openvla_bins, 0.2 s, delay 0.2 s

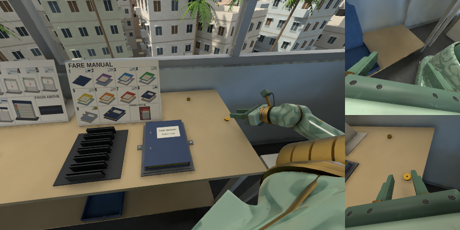R 301 -7 626, -47 -5 88, 82 -40 41, 40. L -355 514 457, 55 -12 83, 78 42 -46, 110. Base. Head -37 43. Camera 1303, 0 -73 -69

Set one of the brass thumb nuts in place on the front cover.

124 131 145 128 128 128 86 128 128 128 128 128 128 255 128 128 128 128 128
